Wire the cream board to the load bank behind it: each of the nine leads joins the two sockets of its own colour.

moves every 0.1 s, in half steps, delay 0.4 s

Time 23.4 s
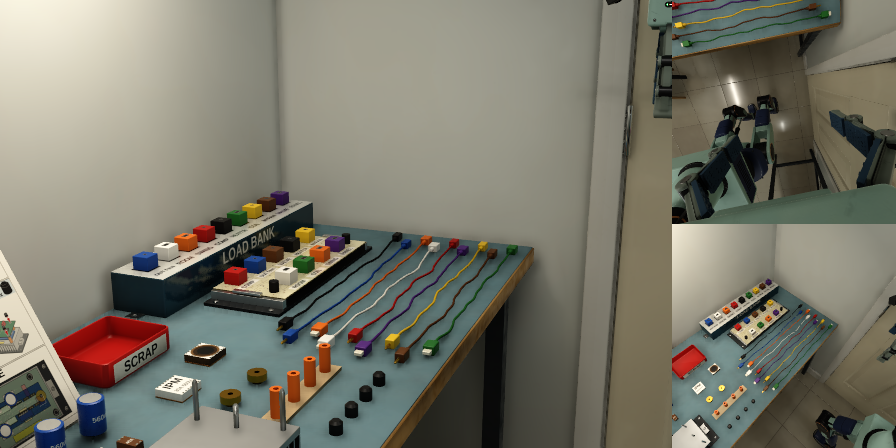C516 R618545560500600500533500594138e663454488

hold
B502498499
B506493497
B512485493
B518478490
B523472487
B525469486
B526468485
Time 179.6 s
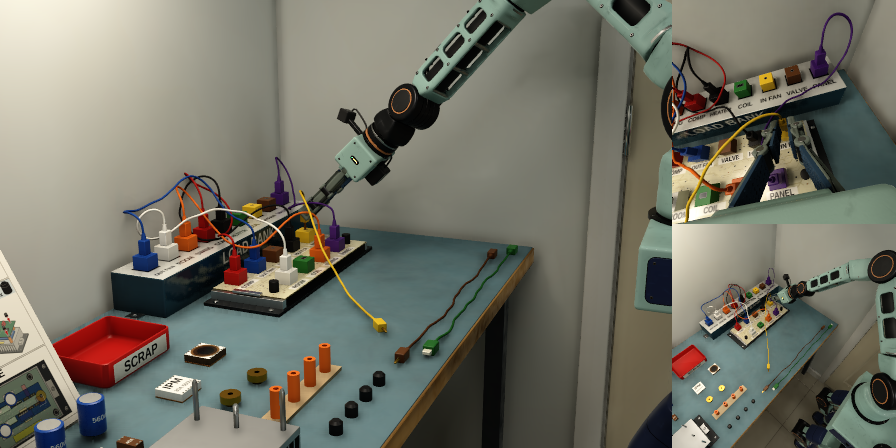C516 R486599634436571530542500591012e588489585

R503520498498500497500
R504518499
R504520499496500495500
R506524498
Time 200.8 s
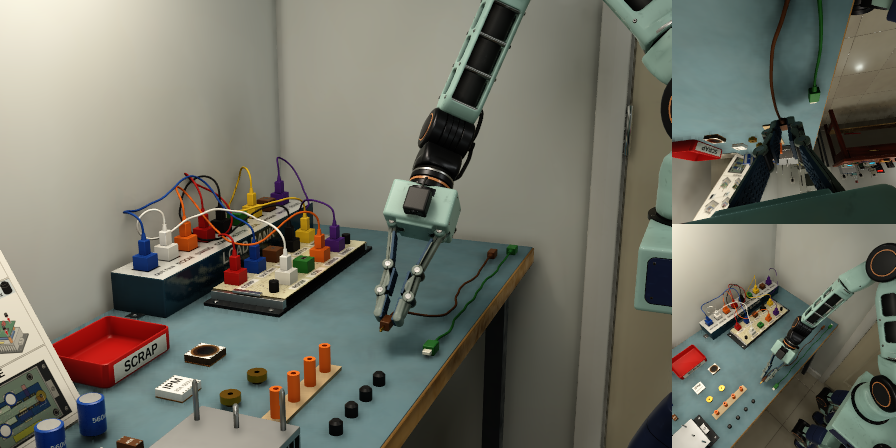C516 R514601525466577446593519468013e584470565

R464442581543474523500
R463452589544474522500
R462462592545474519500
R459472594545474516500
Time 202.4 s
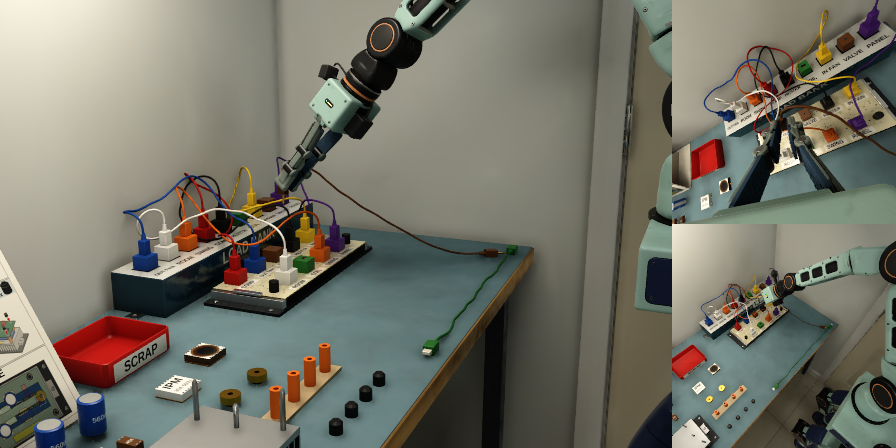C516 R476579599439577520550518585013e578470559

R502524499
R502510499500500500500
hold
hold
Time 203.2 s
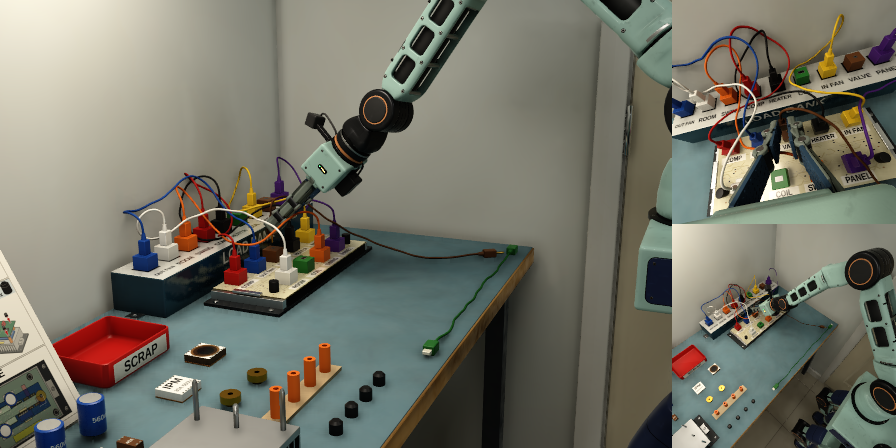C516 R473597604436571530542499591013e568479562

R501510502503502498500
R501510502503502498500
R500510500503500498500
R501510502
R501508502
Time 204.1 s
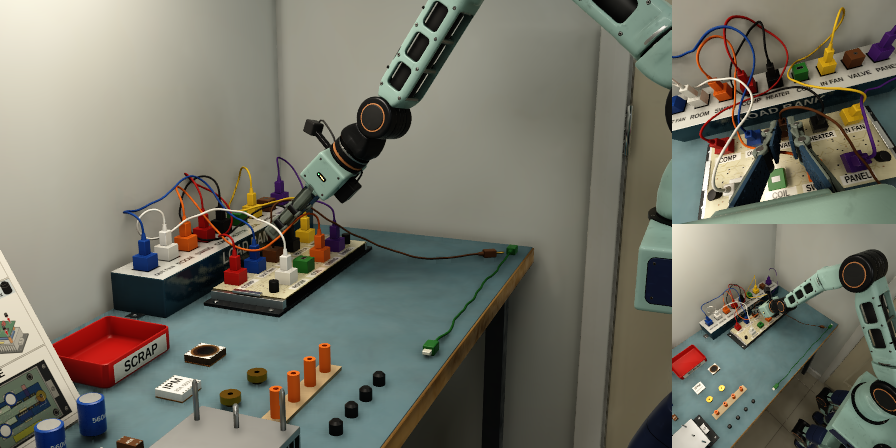C516 R473600604437571532542496591013e565480561

R504518499
R506520501498502494500
R507524500
R507528500
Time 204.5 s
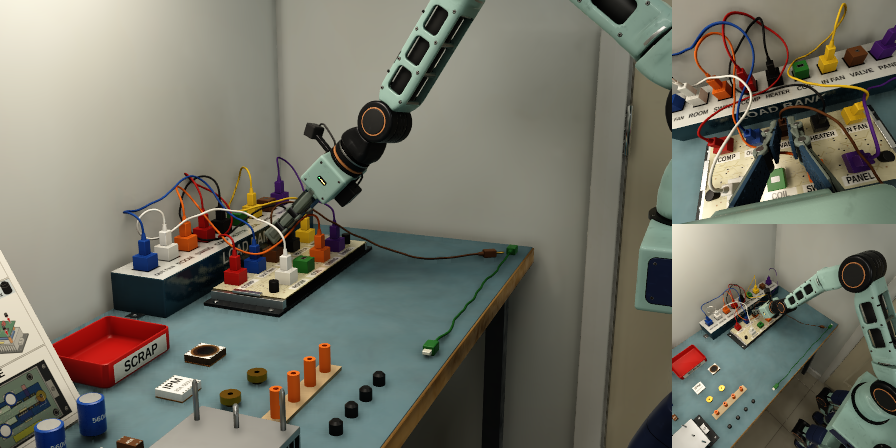C516 R473602604437571532542496591013e565481561

R507532500
R507532500497500492500
R509532498495500491500
R509538498
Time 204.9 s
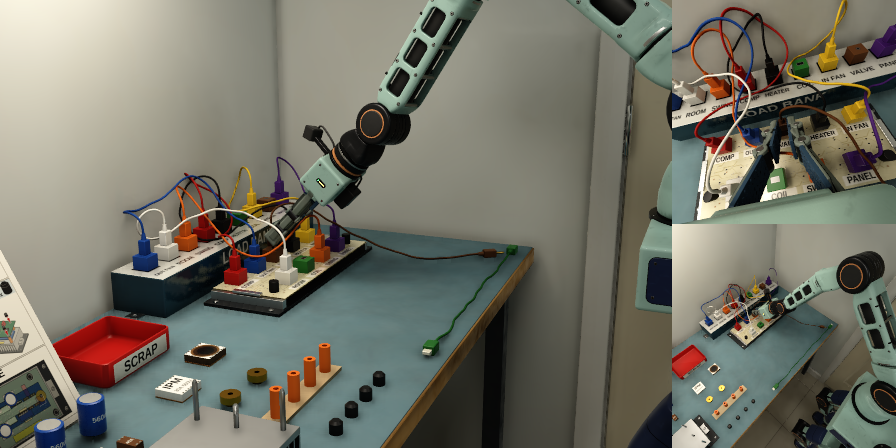C516 R473602604437571533542496591013e564482561

R509542498
R497504502499500498500
hold
hold
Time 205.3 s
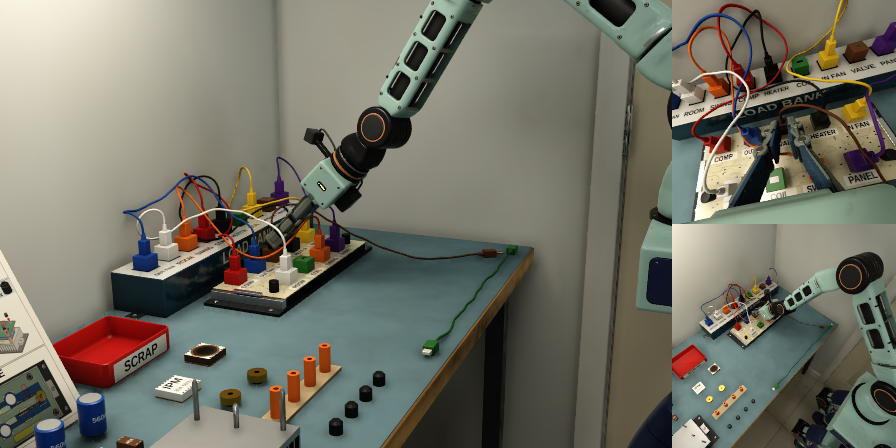C516 R473603604437571532542496591013e564483562

hold
hold
hold
R497498502501500502500
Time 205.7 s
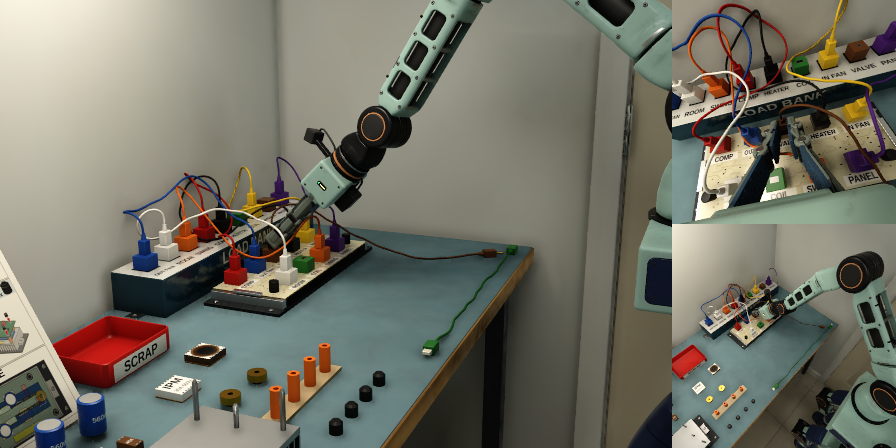C516 R473603604437571532542497591013e564482562

R494494502502500503500
hold
R494492502502500503500
hold
hold
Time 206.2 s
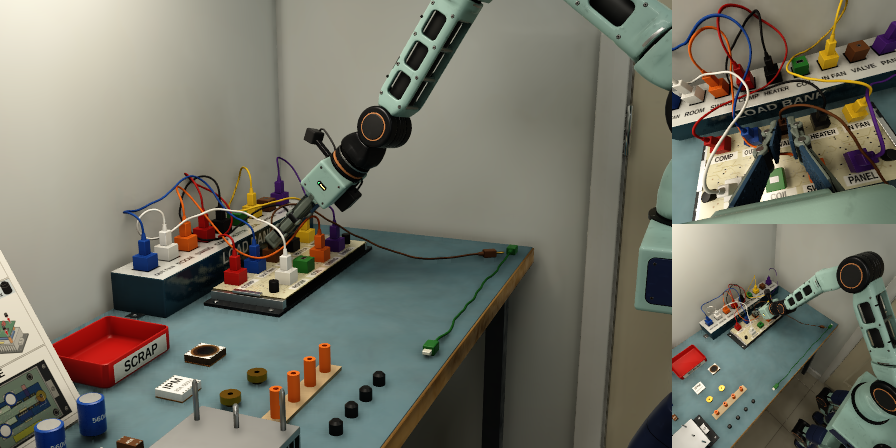C516 R473603604437571532542497591013e564482562

R500500500500500500500
hold
hold
hold
R500500500500500500510
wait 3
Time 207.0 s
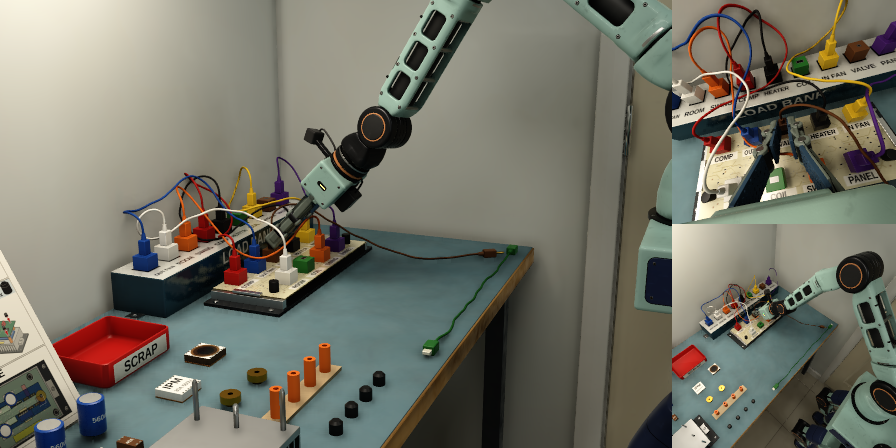C516 R473603604437571532542497591013e564482562

R503492498501500502500
R509474495502500503500
R520452493500500497500
R533428490498498484500
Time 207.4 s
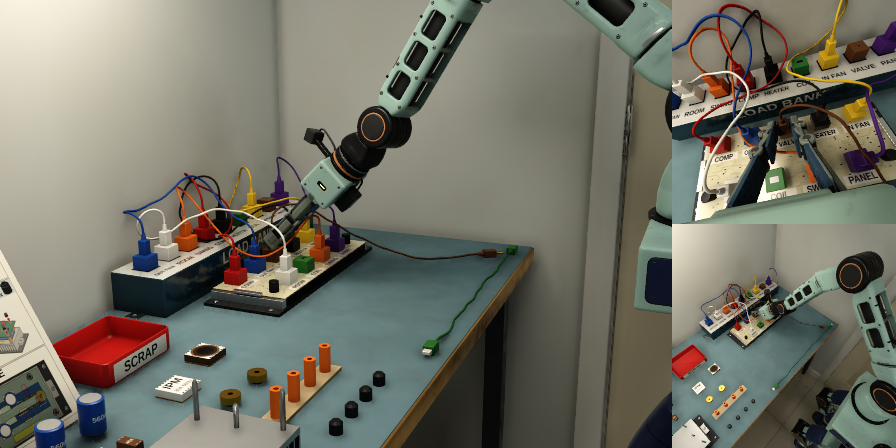C516 R473603604437571532542496591023e564482562

R544416492496496468500
R554416501494496456500
R568428516491494449500
R586456527490494445500
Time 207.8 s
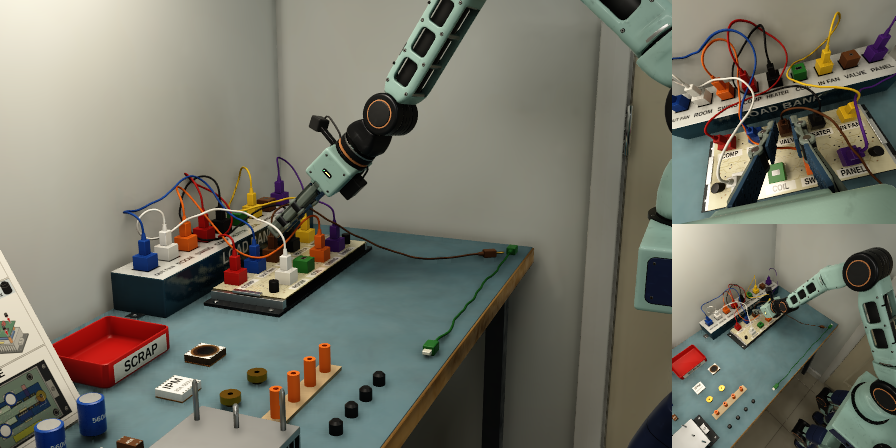C516 R477593603440573532542495591023e569473556

R601484536490494445500
R602502535489494446500
R604510536487494447500
R603516539487492447500
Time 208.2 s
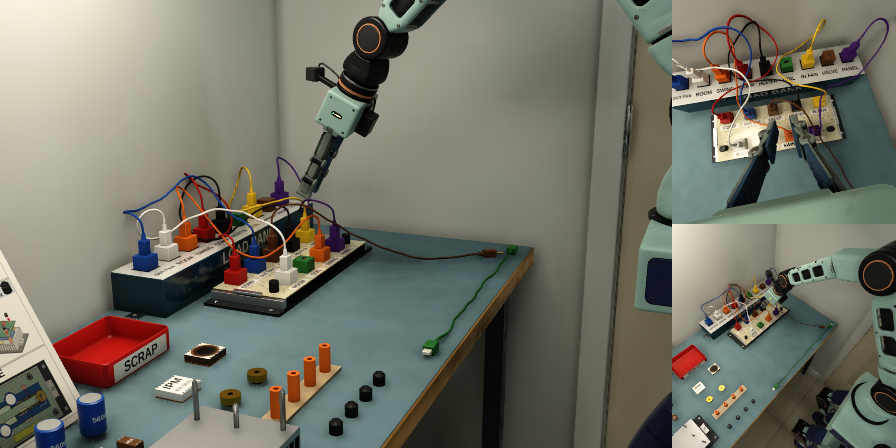C516 R492578605468591525534486593023e573465544

R602524538487492447500
R600534534486492445500
R598544533484492447500
R593558532483494448500
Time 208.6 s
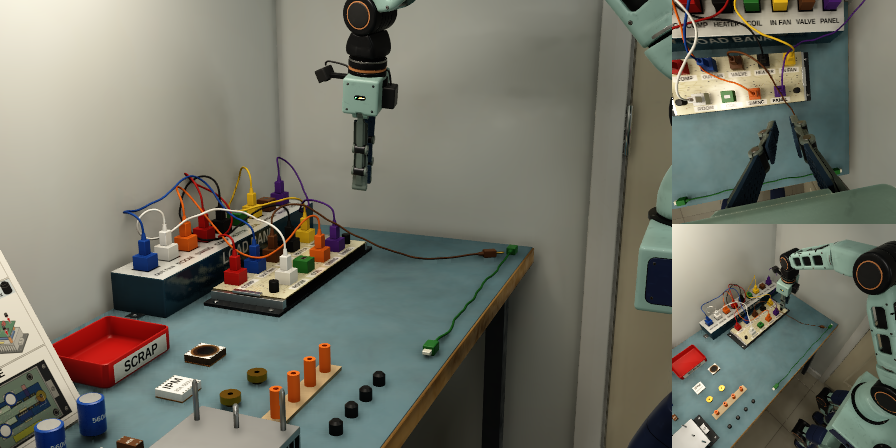C516 R517580614509599514521484596023e569470550

R586568530483494448500
R570576522483494452500
R557576515487494460500
R540566510491496472500
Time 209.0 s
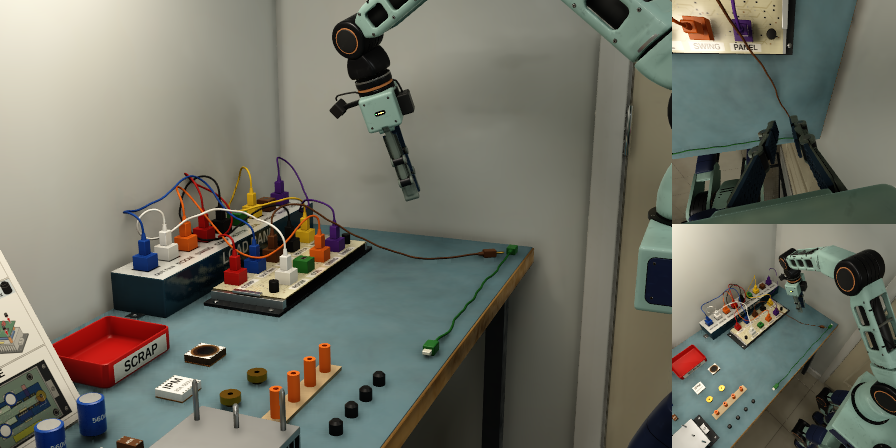C516 R536588620542591505512489599023e560485560

R528550506494498482500
R514528502
R506514501
R501504502500500500500
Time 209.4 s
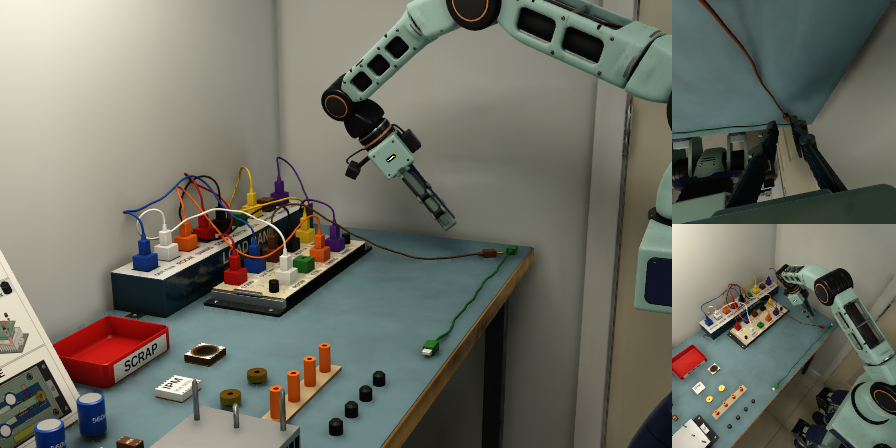C516 R549604624567574497506498600023e551508568

R500502500
hold
hold
hold
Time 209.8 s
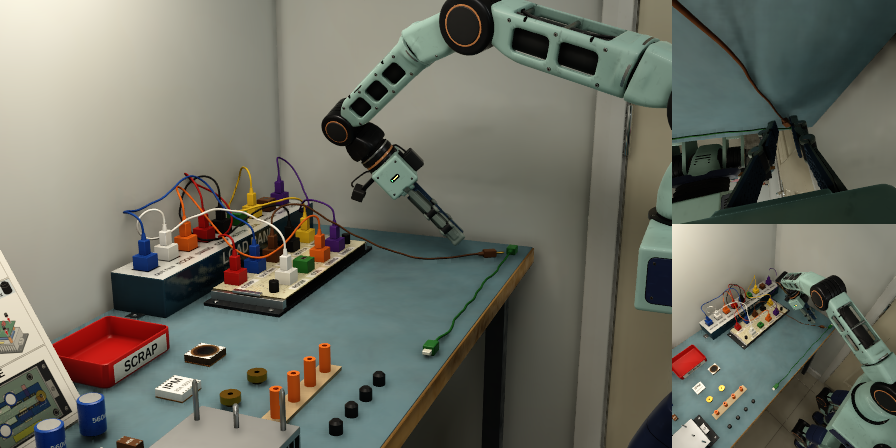C516 R551608624570572496506499600023e551512570

R509500498500494500500
R520502497500490500500
R534506494502486499500
R542510493500482497500
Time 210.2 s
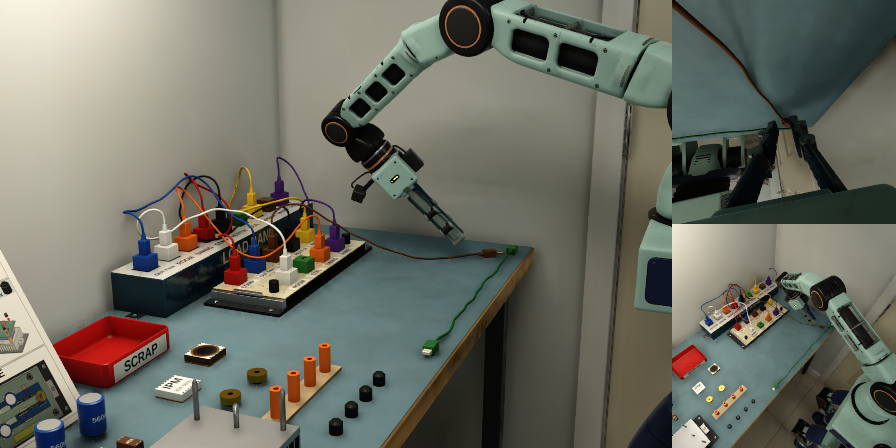C516 R551608624570572496506499600023e551512570

R545518493499480498500
R539524495499482498500
R529524498
R516522501
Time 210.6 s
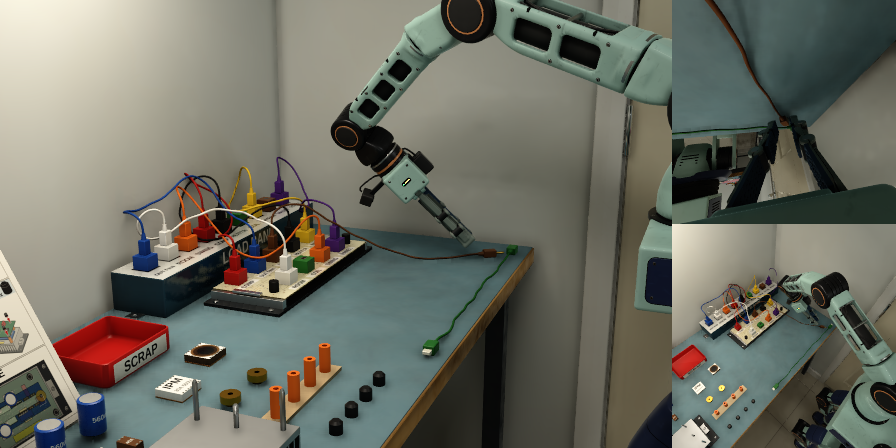C516 R557610623570571504495499600023e551505566

R508514501500500500500
hold
R502504499500500500477
hold
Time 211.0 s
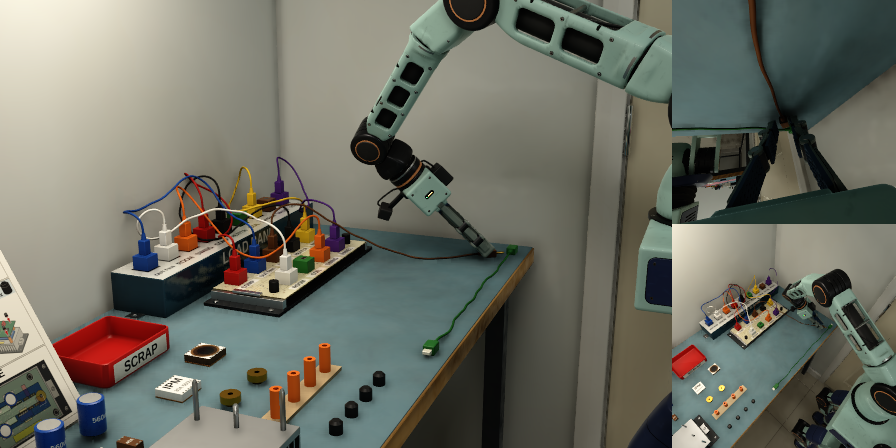C516 R564615622570571509487499599023e551503565

hold
hold
hold
hold
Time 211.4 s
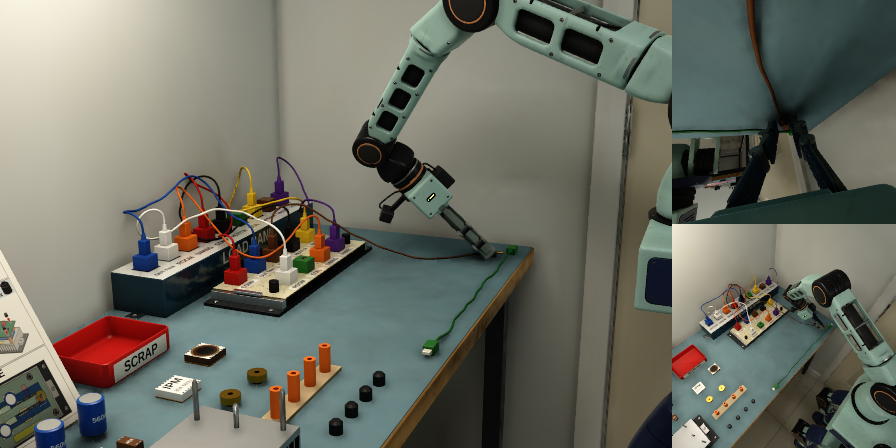C516 R564615622570570509487500599013e551503565

hold
hold
R496482505502500503500
R490458507503502508500
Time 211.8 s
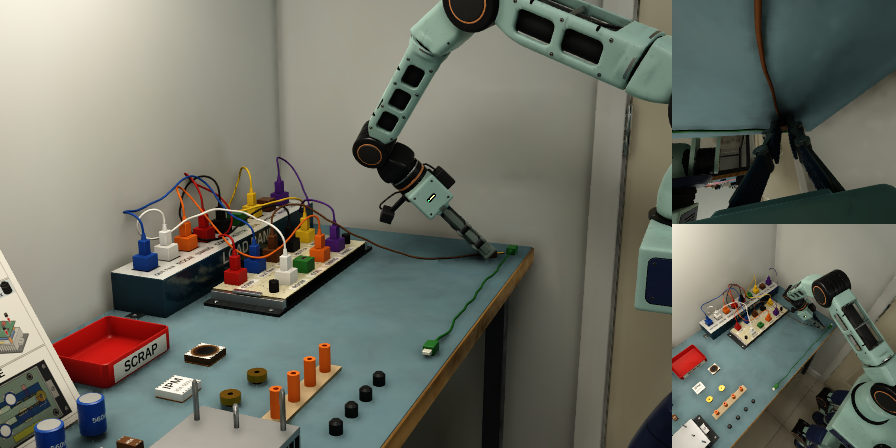C516 R564615622570570509487500599012e551503565

R481428505506504518500
R472410506509504525500
R457396510510506533500
R448396515511508537500
R435398520510510540500
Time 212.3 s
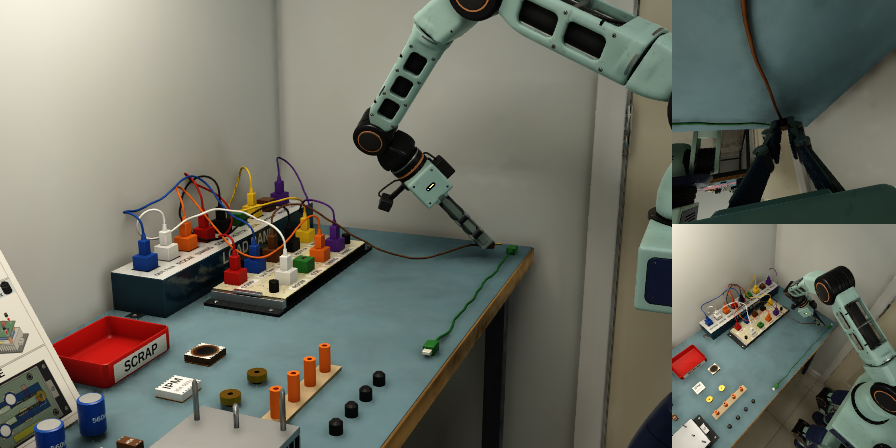C516 R561604623563577511489495599012e555495563

R426406522510510540500
R415418527510510540500
R403426531509510541500
R399442532507510542500
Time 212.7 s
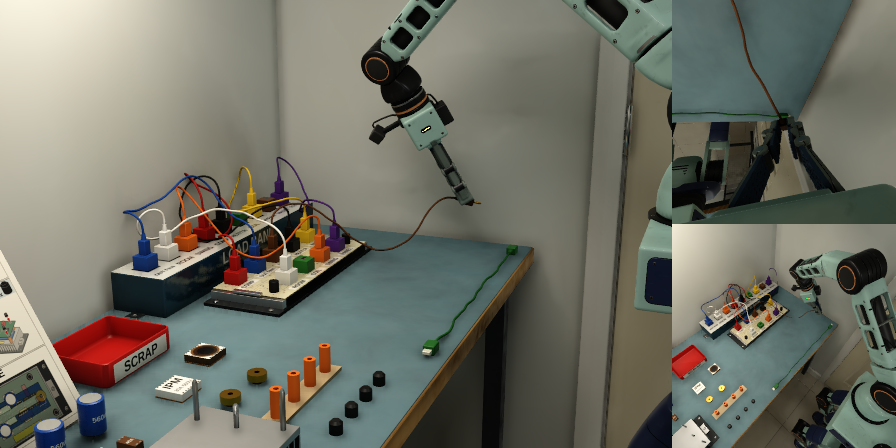C516 R551584626543589515497485599012e567476557

R393452534508510544500
R390462537508510544500
R385472538506510544500
R385482538504510545500
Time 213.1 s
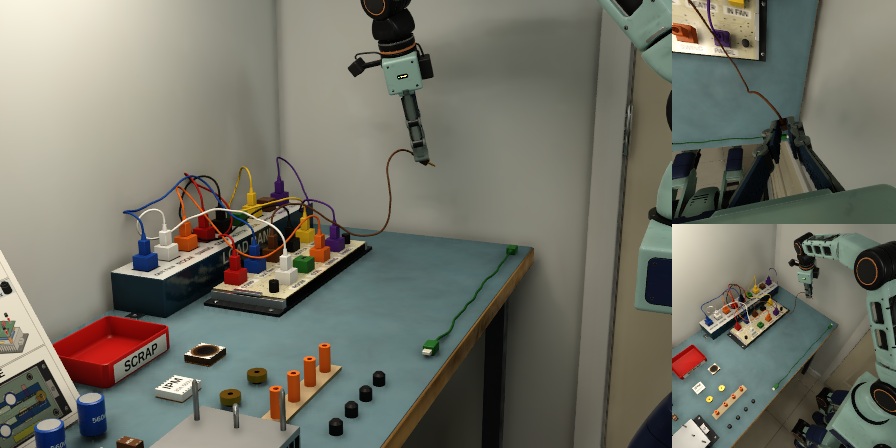C516 R527566633512597519512479597012e573471556

R382490540505510546500
R382500537504510545500
R382514537503510546500
R390536537501508544500
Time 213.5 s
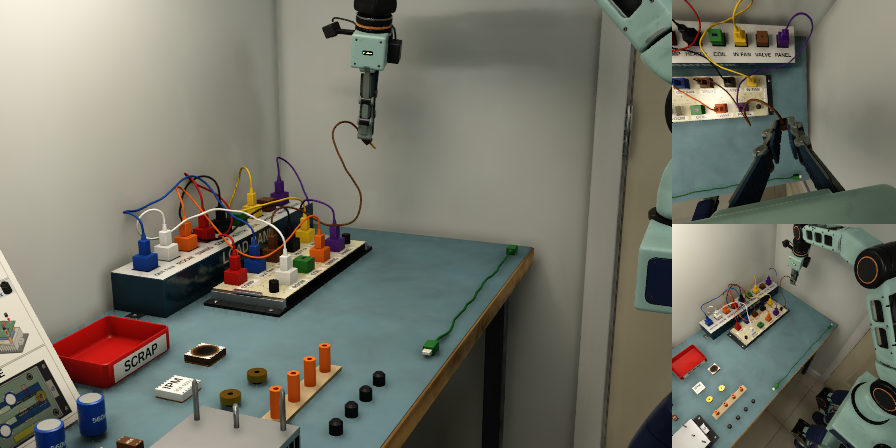C516 R505561641486596523524481595012e572474560

R398556535501508544500
R419578526500506543500
R446590519499506538500
R473584511499504526500
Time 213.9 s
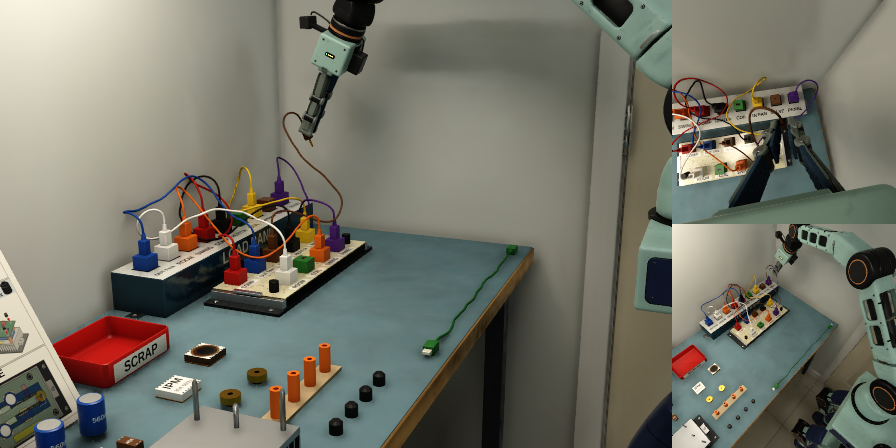C516 R478565650454585527537491592012e569483568

R488568504500502513500
R496544498499502506500
R502526499500500503500
R502512499
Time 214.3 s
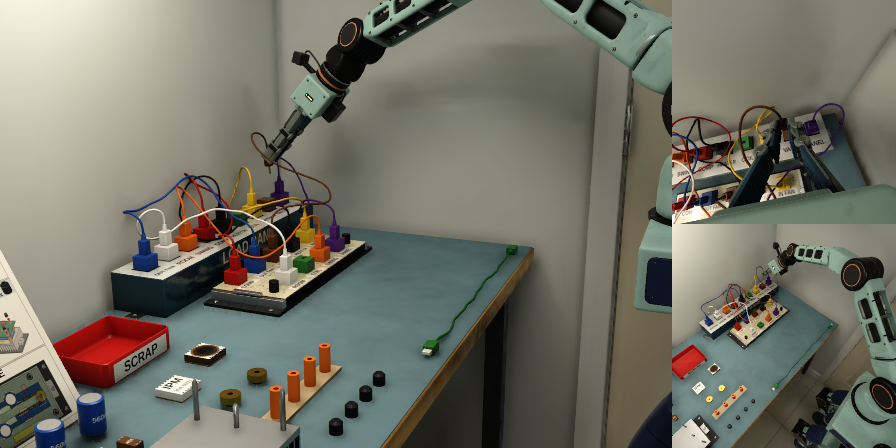C516 R467580654438573528542500591012e570495579

hold
hold
hold
hold
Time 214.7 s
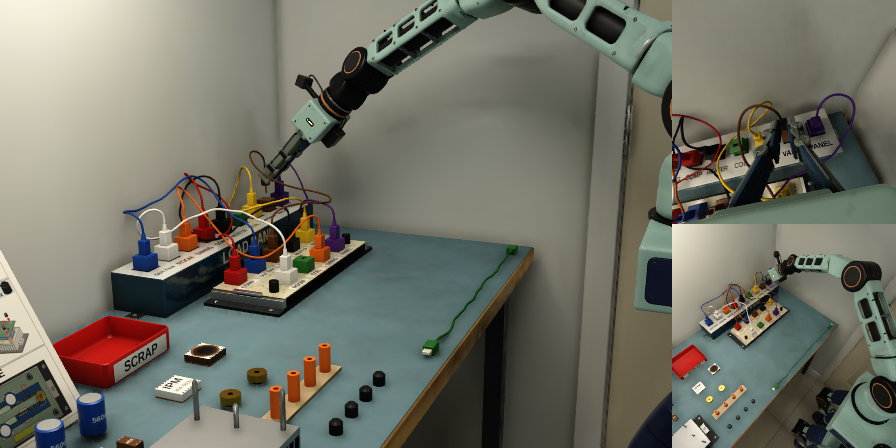C516 R467586654436571528542501591012e572498582

R500502500
R500506500
R500510500
R500512500
R500510500
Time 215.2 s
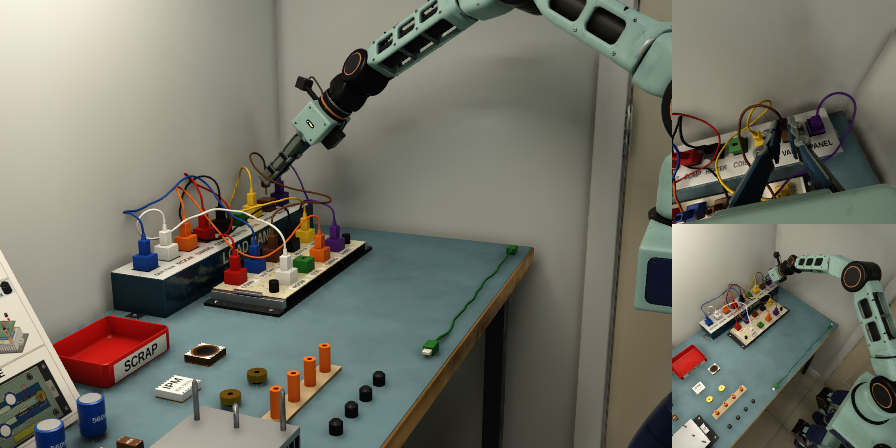C516 R467587653436571528542501591012e572498582

R500508500
R502510499
R502512499
R502516499500500497500
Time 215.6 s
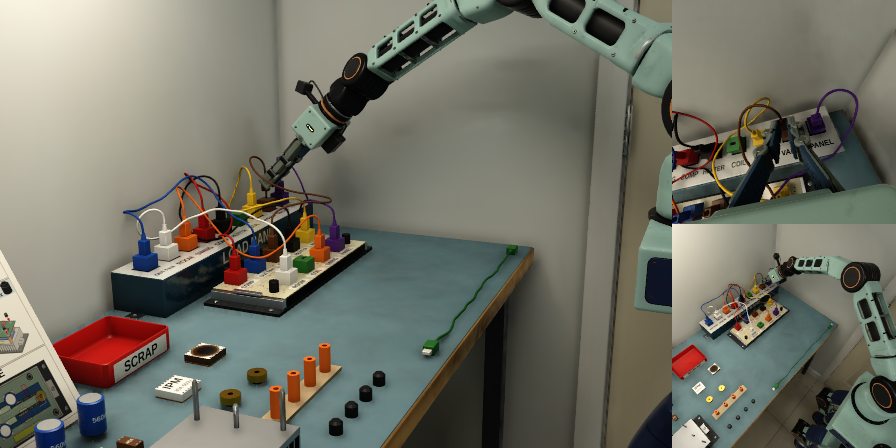C516 R467589653436571528542502591012e571500582

R502518499499500496500
R504522499
R504518499498500497500
R504524499
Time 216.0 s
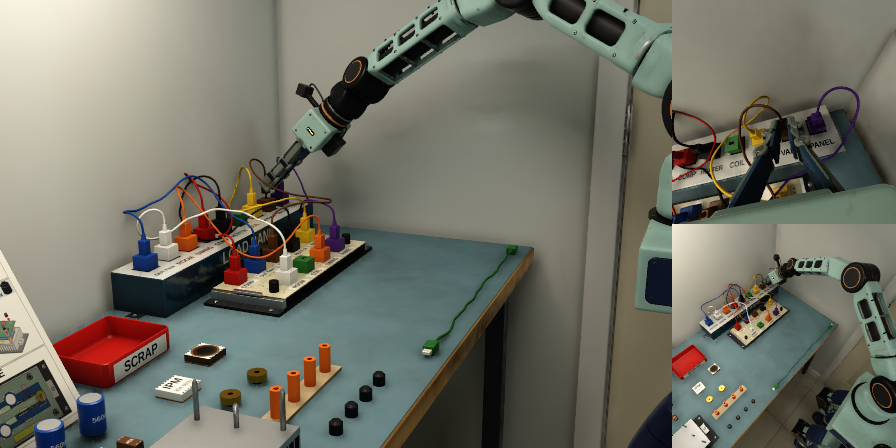C516 R467590653435571529542501591012e571500583

R506528498498500494500
R506530498
R506534498495500494500
R506534498495500494500
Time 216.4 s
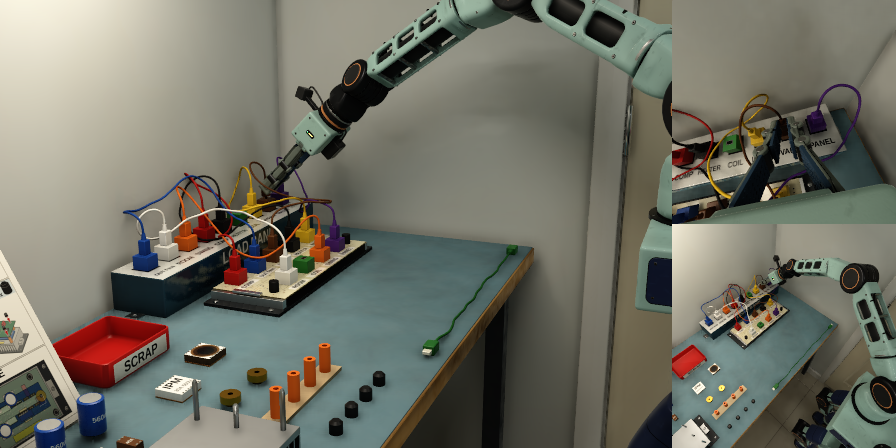C516 R467591653436571529542501591012e571501583

R508536497497500492500
R508542497495500491500
R508546497
R509552495494500489500
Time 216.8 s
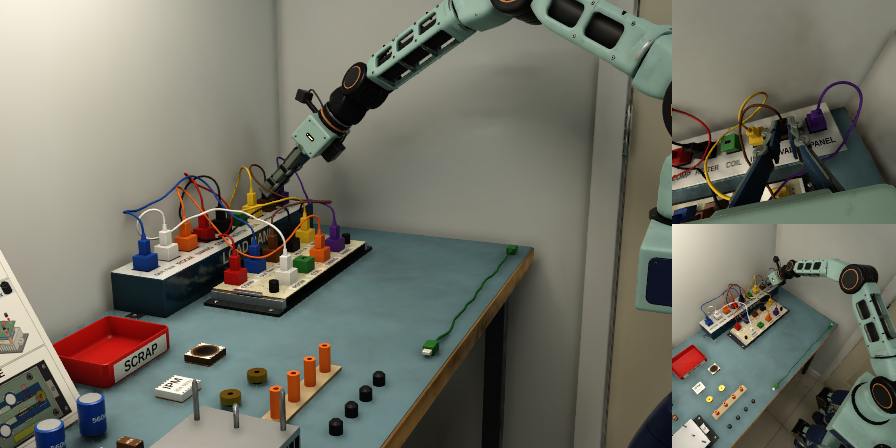C516 R467592653436571529542501591013e571502583

R497506502500500500500
hold
hold
hold
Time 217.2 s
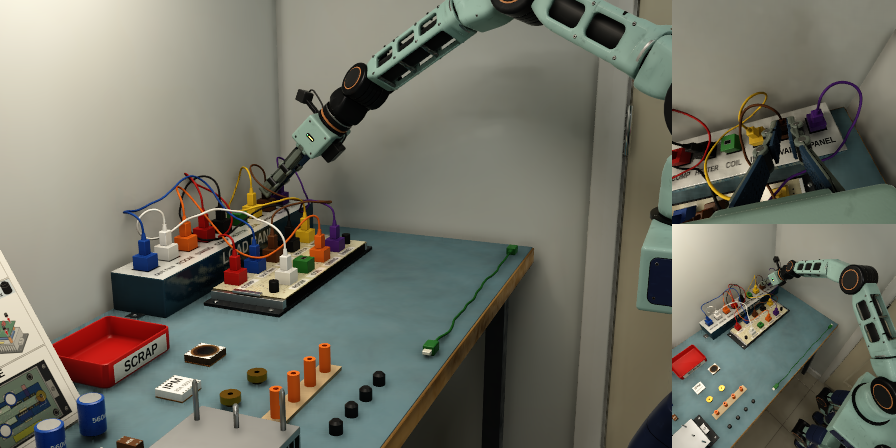C516 R467592653436571529542501591013e570502583

hold
hold
R495500504
R494496505501500502500
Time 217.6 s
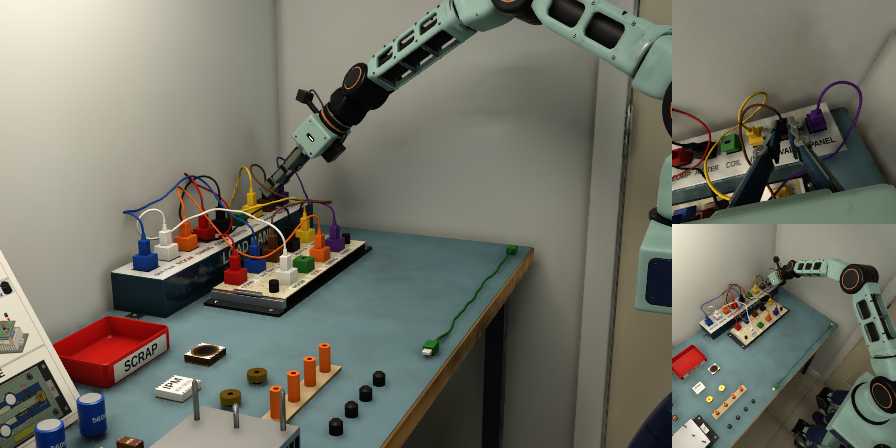C516 R467592653436571529542501591013e571502583

R494494505
hold
hold
R500500500500500500500
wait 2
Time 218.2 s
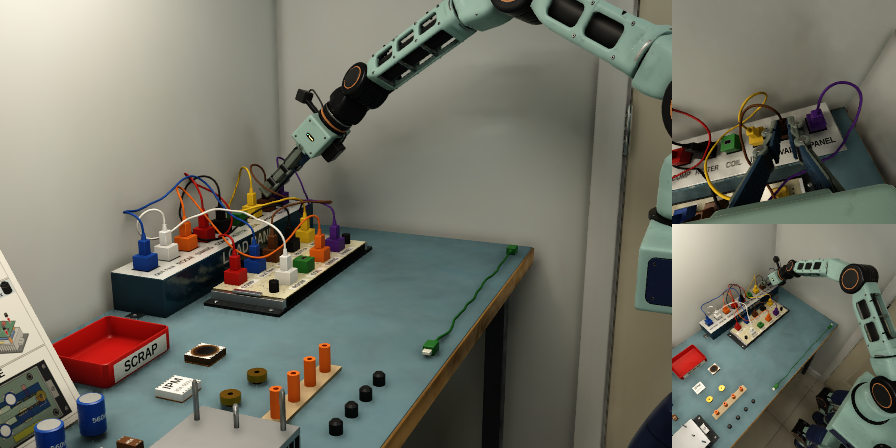C516 R467592654436571529542501591013e571502583

hold
R500500500500500500513
hold
hold
hold
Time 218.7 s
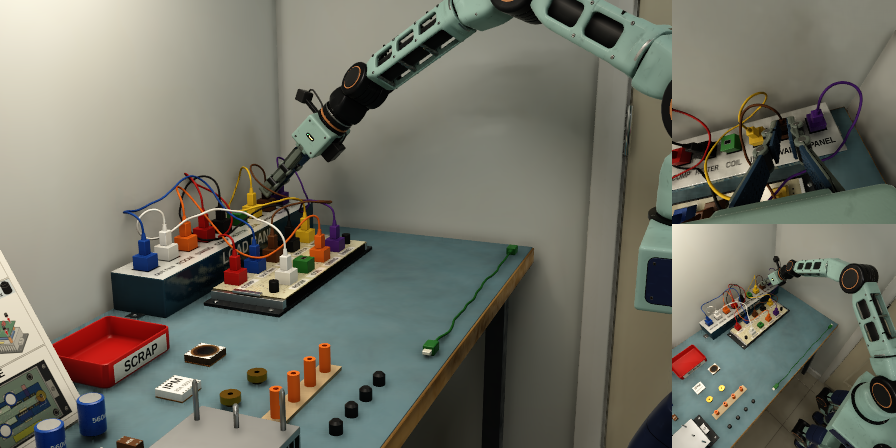C516 R467592654436571529542501591013e571501583

R502494499
R509474495501500504500
R523450490495504504500
R535428480486508501500
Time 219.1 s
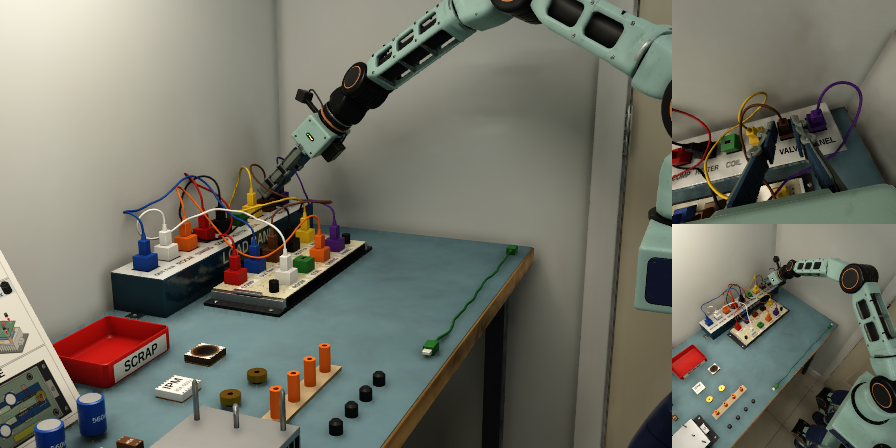C516 R467592654436571529542501591026e571501583

R542422463474512499500
R550434437462516499500
R554458413455518497500
R556484399452522494500
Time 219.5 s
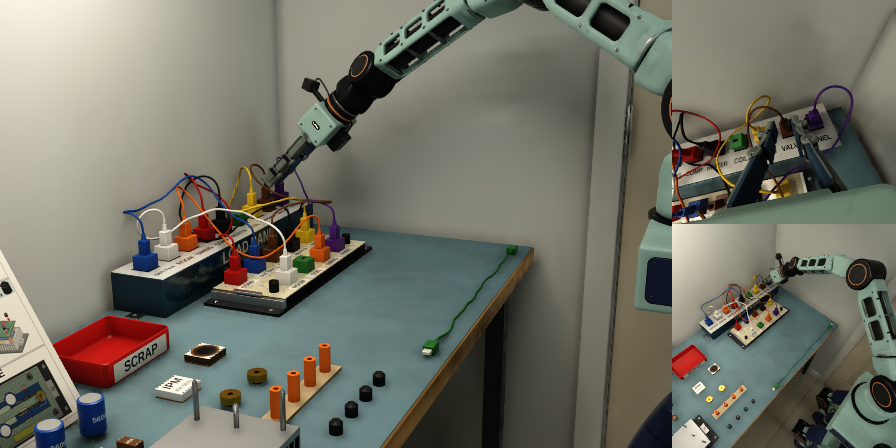C516 R471582651435571528544506589026e576492581

R558502392451524492500
R560510388451524492500
R563512388451524489500
R560514388453522488500
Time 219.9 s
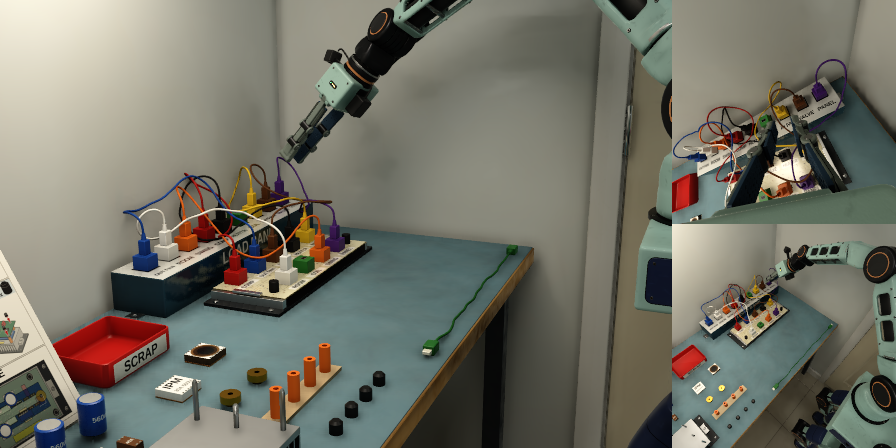C516 R484572631440579512559534574026e583477572

R557516391455522487500
R559518389453524485500
R560518391454524483500
R559520389454526480500
